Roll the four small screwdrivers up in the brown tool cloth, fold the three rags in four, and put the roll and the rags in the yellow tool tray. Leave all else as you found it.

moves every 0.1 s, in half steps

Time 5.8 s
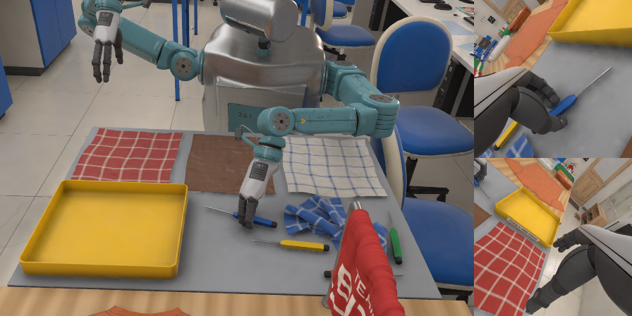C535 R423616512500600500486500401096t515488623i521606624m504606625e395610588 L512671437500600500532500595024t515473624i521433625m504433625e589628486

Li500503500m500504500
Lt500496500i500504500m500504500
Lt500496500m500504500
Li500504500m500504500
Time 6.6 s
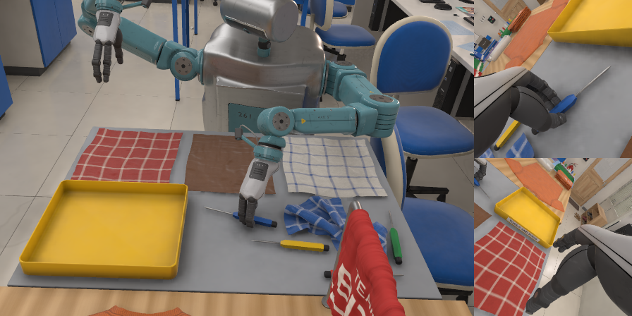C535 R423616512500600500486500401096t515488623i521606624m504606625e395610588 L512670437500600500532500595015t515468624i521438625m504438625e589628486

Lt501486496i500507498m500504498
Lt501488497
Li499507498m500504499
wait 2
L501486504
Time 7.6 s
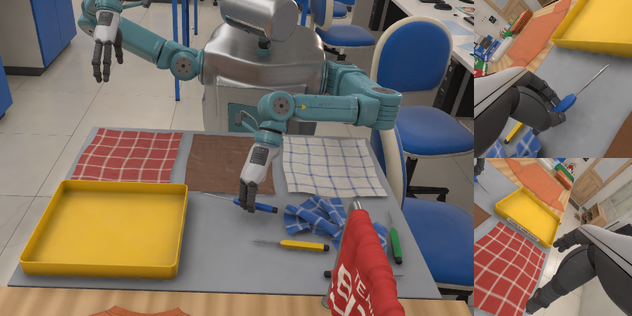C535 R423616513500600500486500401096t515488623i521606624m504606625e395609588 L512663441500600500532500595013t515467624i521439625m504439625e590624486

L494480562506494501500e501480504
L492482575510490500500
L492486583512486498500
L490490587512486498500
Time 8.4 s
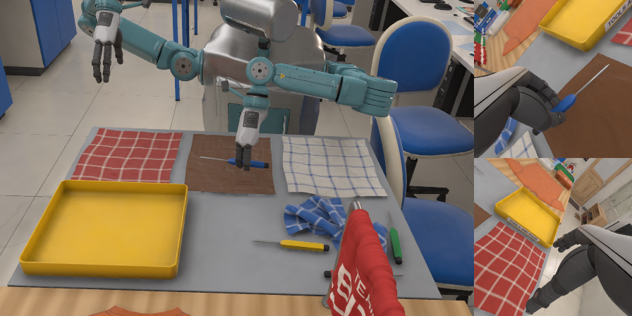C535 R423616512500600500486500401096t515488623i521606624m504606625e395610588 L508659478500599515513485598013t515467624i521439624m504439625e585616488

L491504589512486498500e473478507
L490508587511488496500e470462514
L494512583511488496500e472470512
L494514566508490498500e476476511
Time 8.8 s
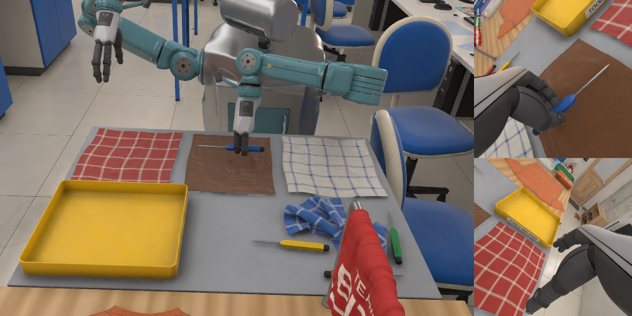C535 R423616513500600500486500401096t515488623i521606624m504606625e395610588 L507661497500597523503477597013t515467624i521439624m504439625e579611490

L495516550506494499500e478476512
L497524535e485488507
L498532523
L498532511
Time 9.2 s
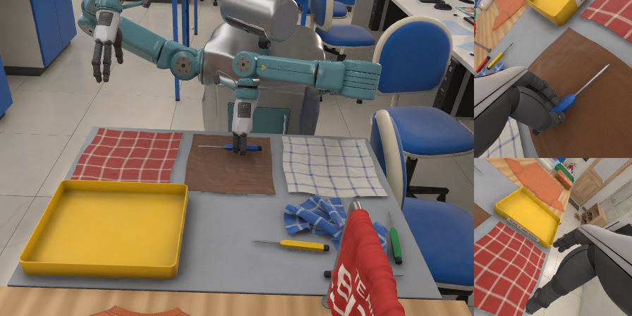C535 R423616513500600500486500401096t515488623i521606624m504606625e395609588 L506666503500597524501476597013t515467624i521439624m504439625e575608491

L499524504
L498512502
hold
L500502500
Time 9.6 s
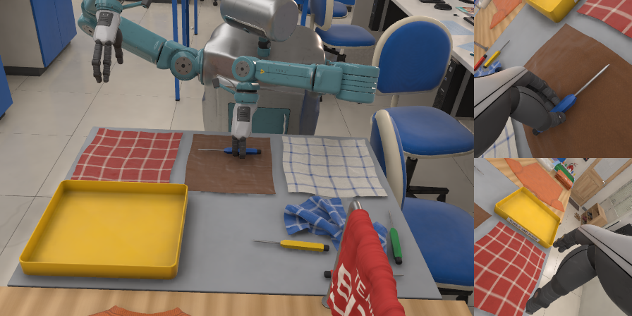C535 R423616512500600500486500401096t515488623i521606624m504606625e395609588 L506669504500597524501476597013t515467624i521439624m504439625e574610491

hold
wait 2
Lt500494498i500503499m500503499
L500498500t500499500i500501500m500501500
Lt500501500i500499500m500499500
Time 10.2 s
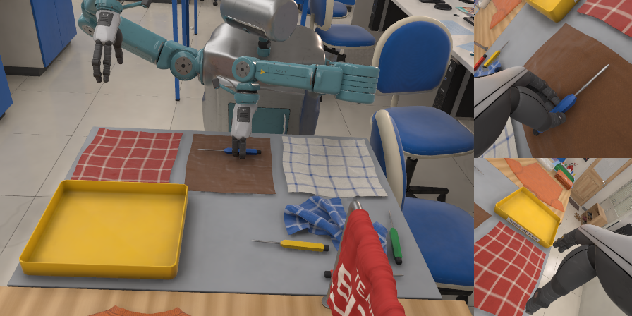C535 R423616512500600500486500401096t515488623i521606624m504606625e395609588 L506669504500597524502476597014t515468624i521439625m504439625e574610491

Lt500501500i500498500m500498500
Lt500502500i500497500m500497500
Lt500507500i500493500m500493500
Li500495501
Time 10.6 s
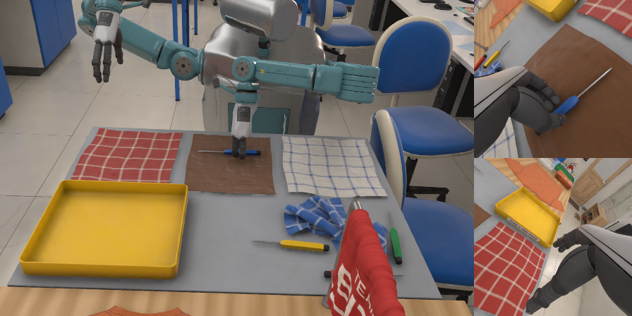C535 R423616512500600500486500401096t515488623i521606624m504606625e395609588 L506669504500597524502476597021t515471624i521435625m504435625e574610491

hold
hold
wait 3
L500498500
L500494500
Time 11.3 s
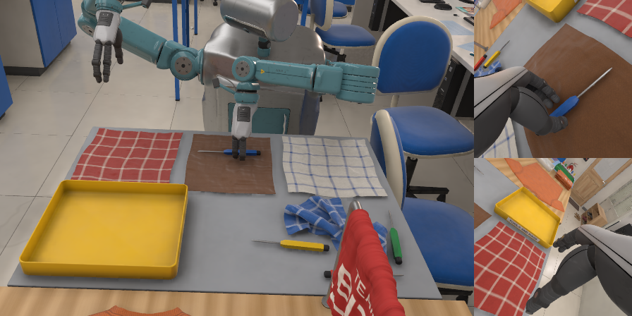C535 R423616512500600500486500401096t515488623i521606624m504606625e395609588 L506669504500597524502476597028t515475624i521432626m504431625e574610491

L500494500
Li500499500
hold
hold
L502482491
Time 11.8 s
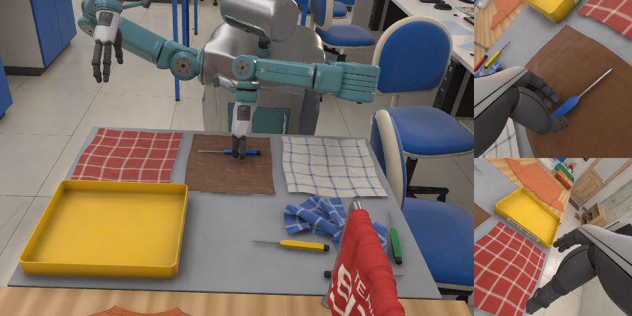C535 R423616512500600500486500401096t515488623i521606624m504606625e395609588 L506668504500597524502476597029t515475624i521431626m504431625e574609491

L503464483498500500500
L506460468496500501500
L510464457494500499500
L515470440494500499500
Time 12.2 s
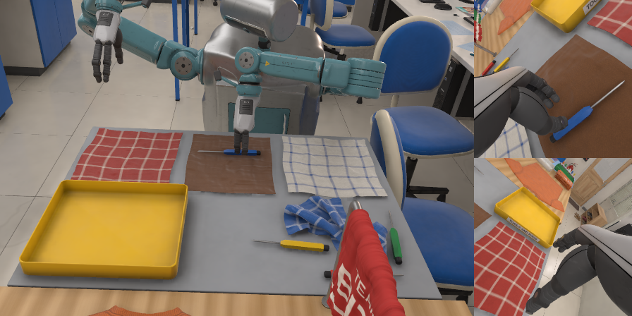C535 R423616512500600500486500401096t515488623i521606624m504606625e395609588 L507660498500598522502478598029t515475624i521431626m504431625e578607492

L521474427492500502500
L527478415492502502500e542498498
L529482409492502500500
L531486405492502500500
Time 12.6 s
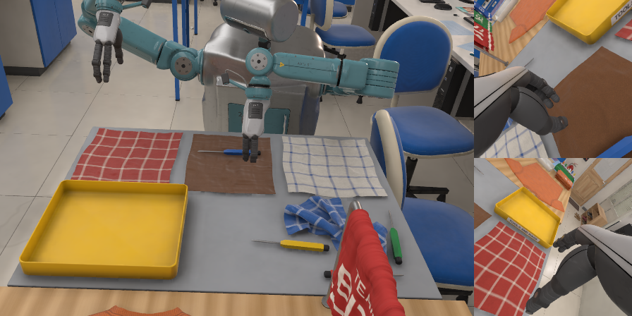C535 R423616512500600500486500401096t515488623i521606624m504606625e395610588 L512655480500599517503483599029t515475624i521431626m504431625e586607491

L534490404492504502500
L535492406492504502500
L535496408492502500500e528512499
L534500410490502500500e522508500
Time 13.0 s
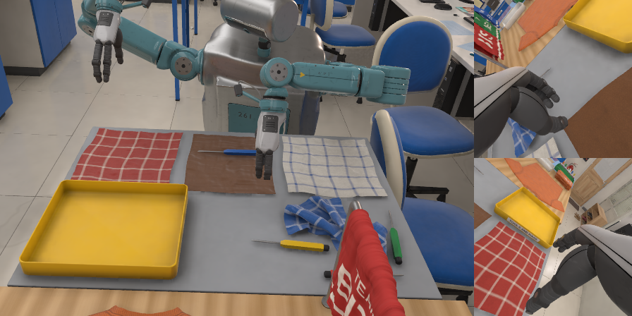C535 R423616512500600500486500401096t515488623i521606624m504606625e395610588 L520654459500599512505488599029t515475624i521431626m504431625e593610491

L536502412490504500500
L540504411490504502500
L540506411490504502500
L540510411490502500500
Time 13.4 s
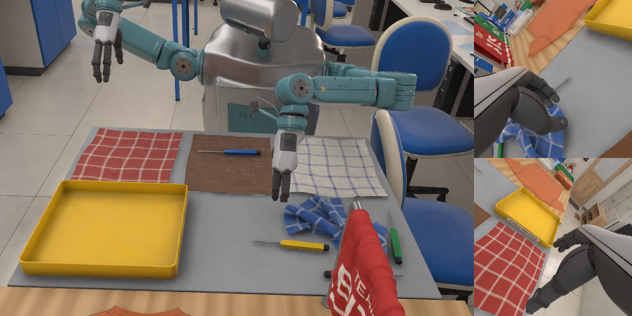C535 R423616512500600500486500401096t515488623i521606624m504606625e395610588 L528654440500600505508495600029t515475624i521431626m504431625e598614490

L537512416492502500500
L532514425494502501500e501516496
L526516436496502501500e497514496
L521522451e495514495
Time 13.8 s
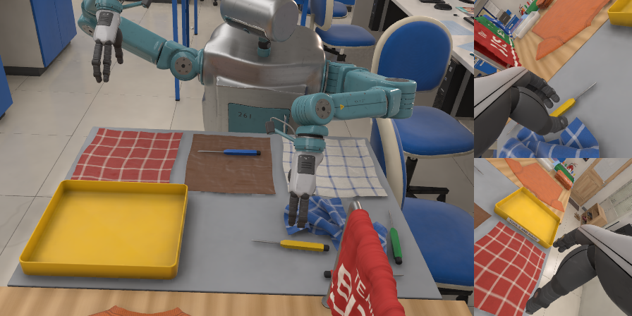C535 R423616513500600500486500401096t515488623i521606624m504606625e395609588 L535657423500600501509499600029t515475624i521431626m504431625e598618489

L513532463
L508530476
L505522485
L503512493
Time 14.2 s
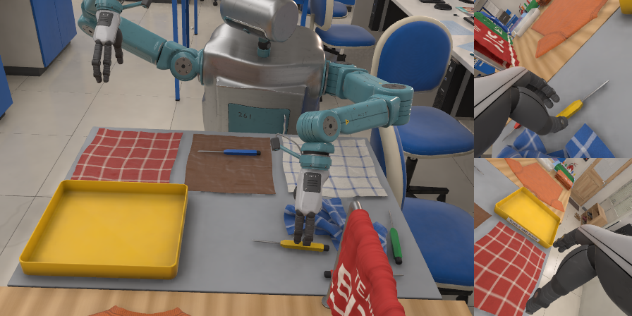C535 R423616512500600500486500401096t515488623i521606624m504606625e395610588 L538663418500600501510499600029t515475624i521431626m504431625e597622488

hold
L500500500
hold
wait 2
L500506500
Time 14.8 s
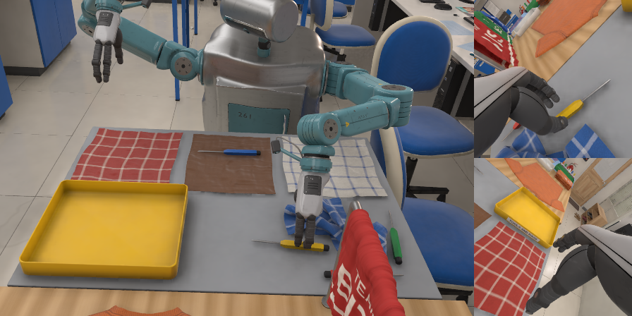C535 R423616512500600500486500401096t515488623i521606624m504606625e395610588 L538664417500600500509500600029t515475624i521431626m504431625e597622488

L500512500
L500518500
L500522500
L500522498
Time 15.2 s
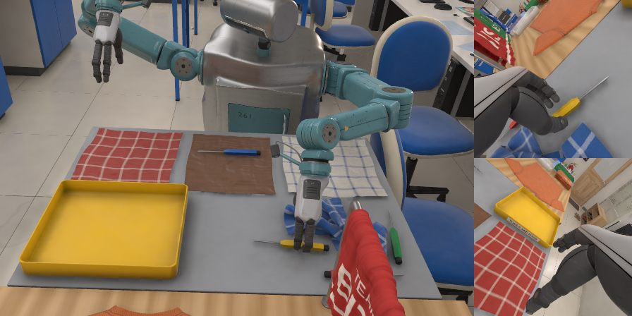C535 R423616512500600500486500401096t515488623i521606624m504606625e395610588 L538667417500600500509500600029t515475624i521431626m504431625e597624488

L500520498
L500514500
L500510500
hold
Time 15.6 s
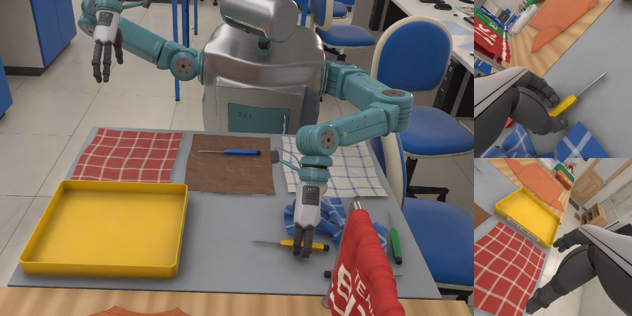C535 R423616512500600500486500401096t515488623i521606624m504606625e395610588 L538670417500600500509500600029t515475624i521431626m504431625e598625487

hold
hold
Lt500495500i500506500m501505500
hold
Lt500495500i500506500m500505500
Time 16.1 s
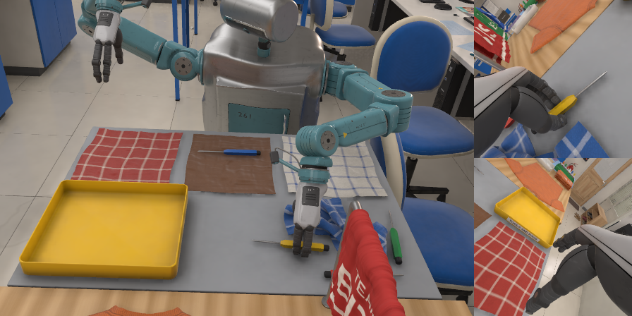C535 R423616512500600500486500401096t515488623i521606624m504606625e395610588 L538671417500600500509500600020t515471624i521436626m504436625e598625487

Lt500496500i500506500m500505500
Lt500496500i500506500m500505500
Lt500501500i500507500m500505500
Lt500496499i500503499m500501499
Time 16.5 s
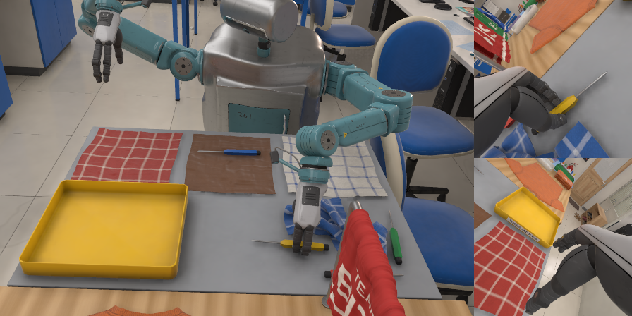C535 R423616512500600500486500401096t515488623i521606624m504606625e395610588 L538670417500600500509500600016t515471625i521441626m504440626e598625487

Lt501490497i500505497m500501498
Lt502484495i500506496m500502498
Li499507497
Lt501487496i499508498
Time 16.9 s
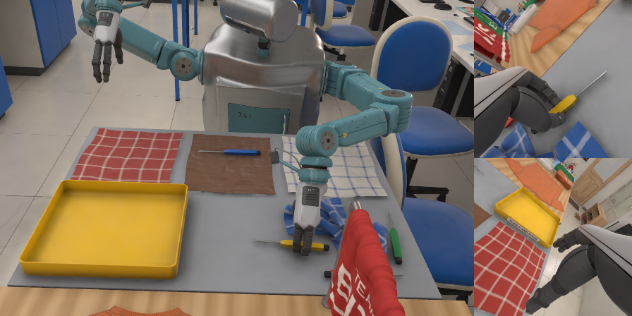C535 R423616512500600500486500401096t515488623i521606624m504606625e395610588 L538671417500600500509500600013t515468624i521440625m504439625e598625487

Lm500504499
hold
hold
L498482502
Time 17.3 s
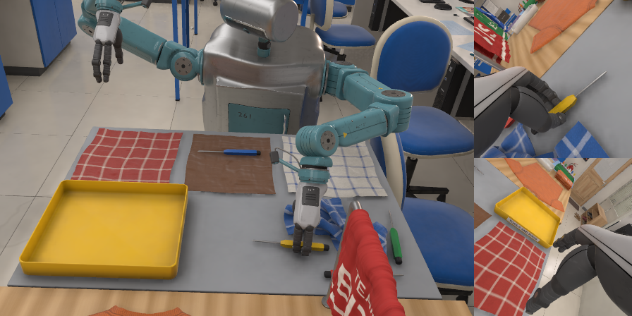C535 R423616512500600500486500401096t515488623i521606624m504606625e395610588 L538670417500600501509499600013t515468624i521440626m504439625e598625487

L497462505
L492450510
L489452516e495472505
L481464528502498500500e495472507
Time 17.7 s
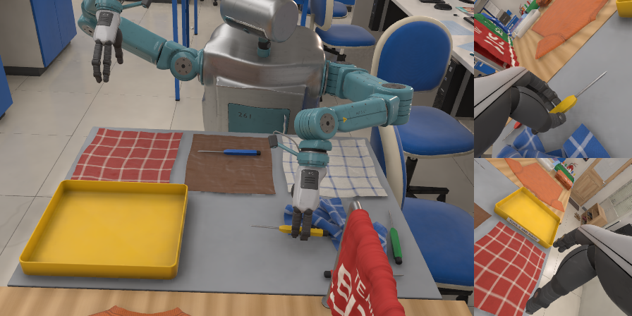C535 R423616512500600500486500401096t515488623i521606624m504606625e395610588 L536662419500600500509500600013t515468624i521440626m504440625e597621488

L476474543506498499500
L467480559510498500500
L463484572512496500500
L459486583514496499500
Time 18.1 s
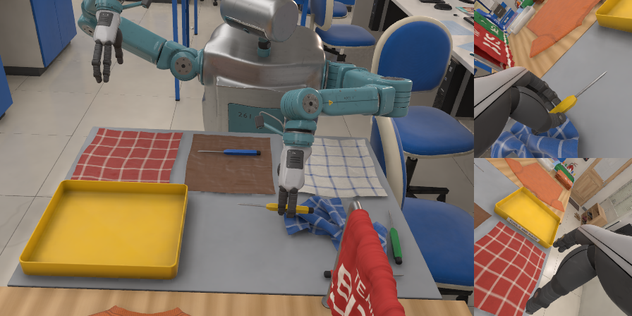C535 R423616512500600500486500401096t515488623i521606624m504606625e395610588 L529657433500600508507492599013t515468624i521440626m504440625e595617489

L456488590516496499500e483476505
L457492594518496499500
L459494593518496499500
L462498589516496499500
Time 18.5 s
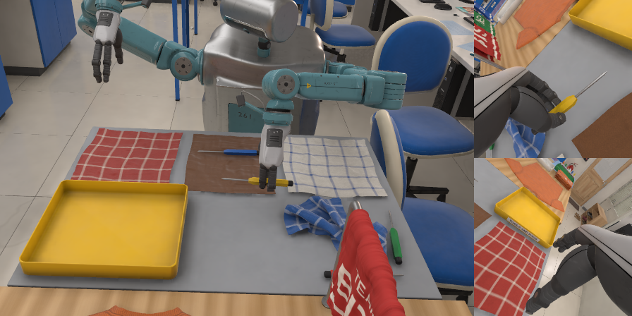C535 R423616512500600500486500401096t515488623i521606624m504606625e395610588 L519655454500598520504480598013t515468624i521440626m504440625e591613490

L467500584516496499500
L470502585516498499500e478490502
L470504587518498499500e476490503
L468508590518498499500e476492503
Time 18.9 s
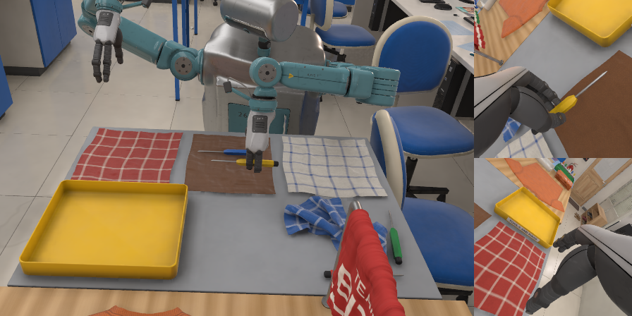C535 R423616513500600500486500401096t515488623i521606624m504606625e395609588 L513656473501595531501469595013t515468624i521440626m504440625e586611490

L470514589518498499500
L473516585516498499500
L476518578514498499500
L484520566510498500500
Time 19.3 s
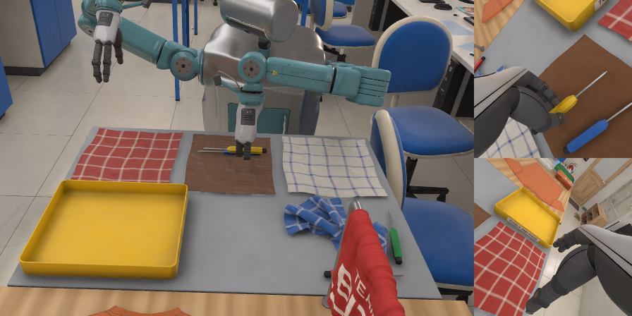C535 R423616513500600500486500401096t515488623i521606624m504606625e395610588 L507659491501591541500459591013t515468624i521440626m504440625e581611490

L488522555
L493528538502500500500
L495536525
L497534517
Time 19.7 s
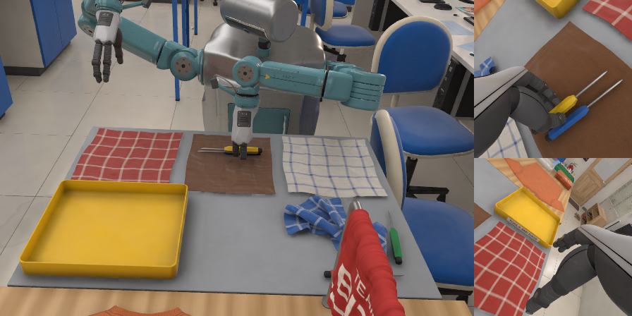C535 R423616512500600500486500401096t515488623i521606624m504606625e395610588 L506666499501591542499458591013t515468624i521440626m504440625e578613489

L500526510
L501514504
hold
hold
hold
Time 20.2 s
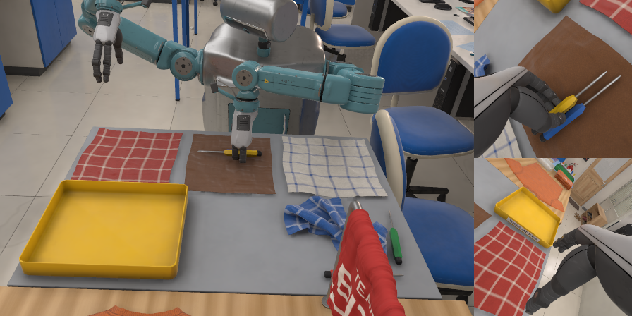C535 R423616512500600500486500401096t515488623i521606624m504606625e395610588 L506668500501591542499458591013t515468624i521440626m504440625e578615489

Lt500494499i500504499m500502500
Lt500499500i500501500m500501500
Lt500501500i500499500m500499500
Lt500501500i500498500m500498500
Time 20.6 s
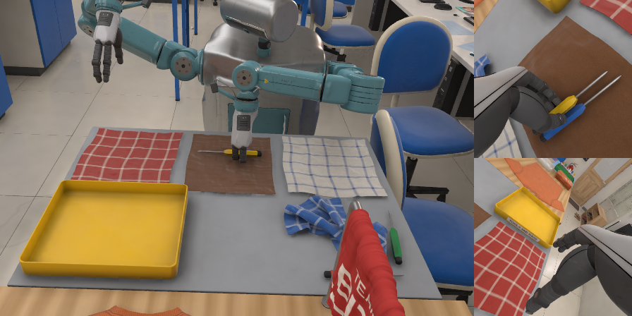C535 R423616512500600500486500401096t515488623i521606624m504606625e395610588 L506668499501591542499458591015t515469624i521439626m504439625e578615489

Lt500502500i500497500m500497500
Lt500504500i500495500m500496500
Lt500504500i500494500m500495500
hold
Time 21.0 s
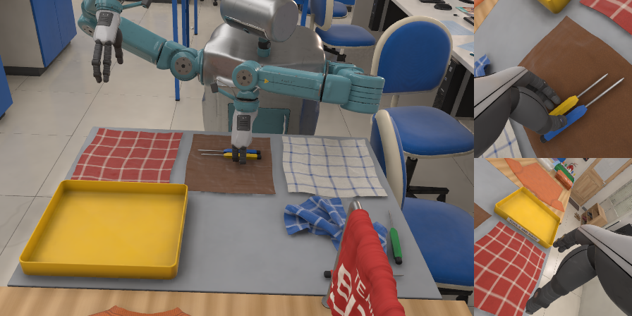C535 R423616512500600500486500401096t515488623i521606624m504606625e395610588 L506668499501591542499458591024t515473624i521433626m504434625e578615489

hold
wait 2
L500498500
L500496500
L498494500
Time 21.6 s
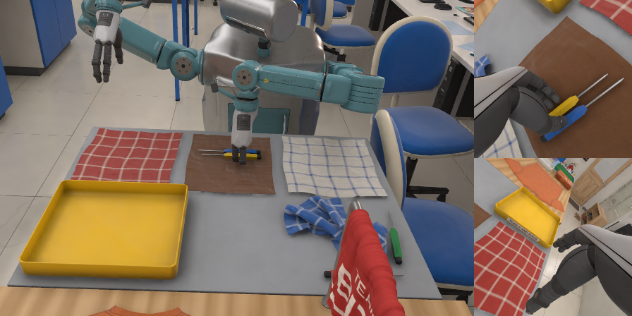C535 R423616512500600500486500401096t515488623i521606624m504606625e395610588 L506668499501591542499458591026t515474624i521432626m504432626e578615489

hold
L500498500
Le502494502
hold
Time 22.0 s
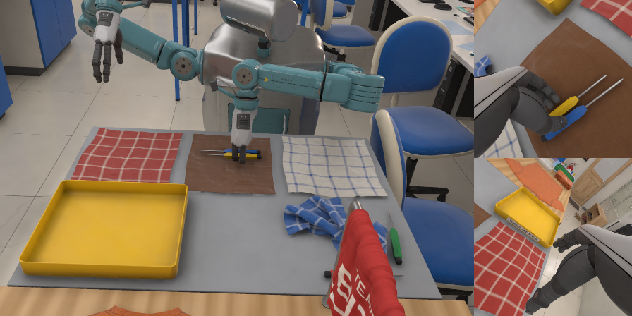C535 R423616512500600500486500401096t515488623i521606624m504606625e395610588 L506667499501591542499458591026t515474624i521432626m504432626e577614489

hold
hold
L502484491498500500500
L504468481496500501500
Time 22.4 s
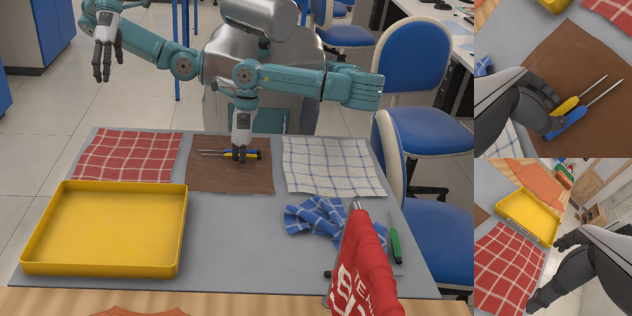C535 R423616512500600500486500401096t515488623i521606624m504606625e395610588 L506666499501591542499458591026t515474624i521432626m504432626e578613489

L506460468494500501500
L512464457492500500500
L520468443490500500500
L528470434488500500500
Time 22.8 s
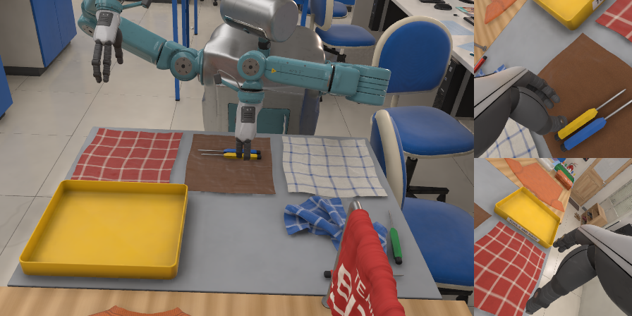C535 R423616512500600500486500401096t515488623i521606624m504606625e395610588 L508658490500593536500464593026t515474624i521432626m504432626e581610490

L539474427488500500500
L546478424487498498500e542492504
L550482421487498498500e546494505
L552484421488498500500e548500505
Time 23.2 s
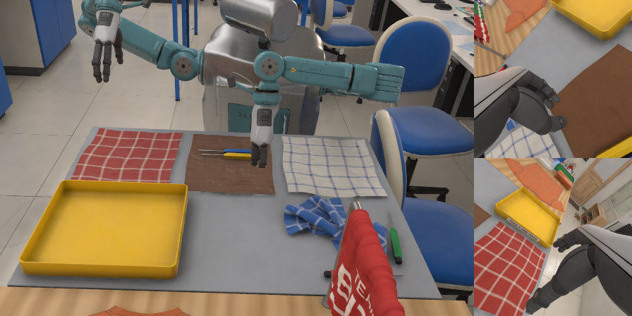C535 R423616512500600500486500401096t515488623i521606624m504606625e395610588 L516654475500596529499471596026t515474624i521432626m504432626e590609491

L554488420488498500500e544504504
L556490420488500500500
L554494418488500500500
L552498421488500500500
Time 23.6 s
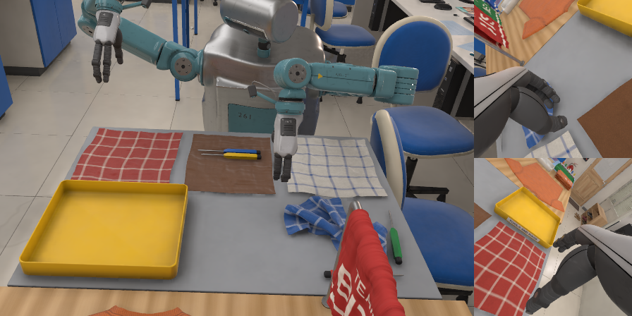C535 R423616512500600500486500401096t515488623i521606624m504606625e395610588 L530651455500598520498480598026t515474624i521432626m504432626e599611492

L550500421489498498500
L548500420490498500500
L550502419488500500500e518512501
L552502419488500500500e517506503
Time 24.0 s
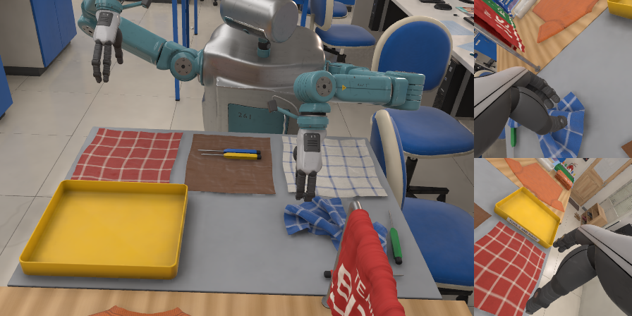C535 R423616512500600500486500401096t515488623i521606624m504606625e395610588 L540651438500599512498488599026t515474624i521432626m504432626e603614492

L551502417488500500500
L551504417488500500500
L550506419490500500500
L546504424490500500500
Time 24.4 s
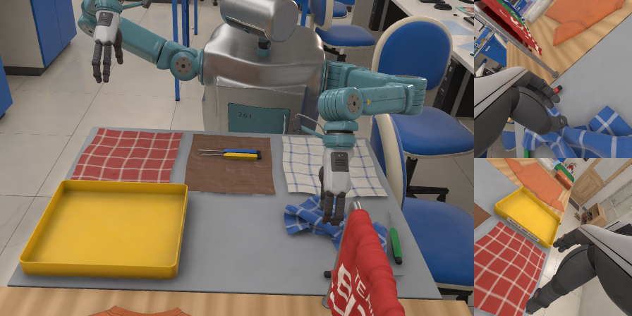C535 R423616512500600500486500401096t515488623i521606624m504606625e395610588 L552652420500600505498495600026t515474624i521432626m504432626e605617491

L543506427492500500500
L540510431494498499500
L533516439
L527524448498500500500
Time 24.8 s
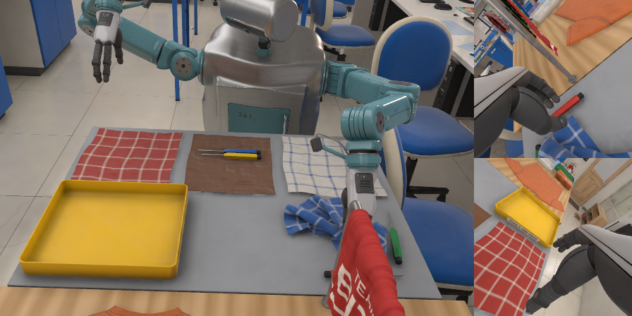C535 R423616512500600500486500401096t515488623i521606624m504606625e395610588 L560654405500600501497499600026t515474624i521432626m504432626e600620489

L519534460
L515542471
L508538480
L508526486
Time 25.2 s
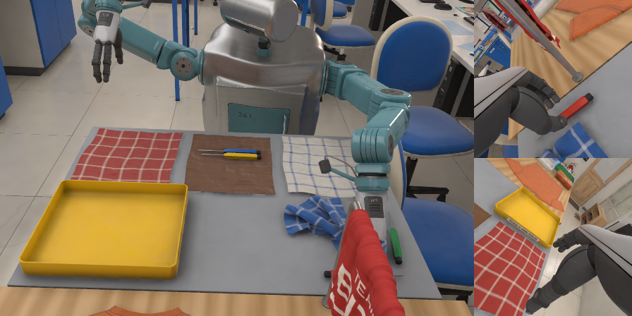C535 R423616512500600500486500401096t515488623i521606624m504606625e395610588 L563661399500600501497499600026t515474624i521432626m504432626e596625487

L503514493
hold
hold
hold
